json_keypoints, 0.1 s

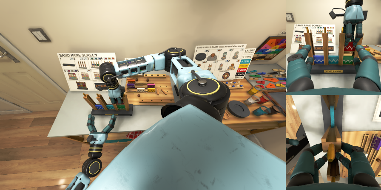R 415 -191 155, -2 -1 -100, 64 -77 -1, 7, tips 19 -13 130, 19 10 130, -19 11 131, -19 -12 131. L 398 -54 149, 65 -75 8, -75 -66 0, 110, tips 19 63 131, 19 -63 131, -19 -63 131, -19 63 131. Base. Head -49 55. Camera 100 -55 660, 38 -43 -82, -75 -66 0
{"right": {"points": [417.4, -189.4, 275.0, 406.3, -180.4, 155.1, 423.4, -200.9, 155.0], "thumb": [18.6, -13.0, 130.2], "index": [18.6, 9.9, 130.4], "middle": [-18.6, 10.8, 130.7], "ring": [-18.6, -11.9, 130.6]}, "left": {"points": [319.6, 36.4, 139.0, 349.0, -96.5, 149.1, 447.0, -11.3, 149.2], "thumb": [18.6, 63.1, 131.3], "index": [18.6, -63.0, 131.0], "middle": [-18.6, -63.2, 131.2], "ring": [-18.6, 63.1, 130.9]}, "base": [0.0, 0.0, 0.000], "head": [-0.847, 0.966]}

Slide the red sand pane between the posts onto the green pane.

{"right": {"points": [416.7, -189.9, 251.2, 408.5, -183.3, 131.3, 421.3, -198.7, 131.2], "thumb": [18.6, -3.9, 126.9], "index": [18.6, -6.3, 122.4], "middle": [-19.6, -6.2, 122.7], "ring": [-19.6, 5.1, 122.6]}, "left": {"points": [320.0, 36.5, 138.8, 349.5, -96.2, 149.0, 447.3, -11.2, 149.1], "index": [18.6, -63.1, 130.6], "middle": [-18.6, -62.9, 130.6], "ring": [-18.6, 62.8, 131.0]}, "base": [0.0, 0.1, 0.000]}
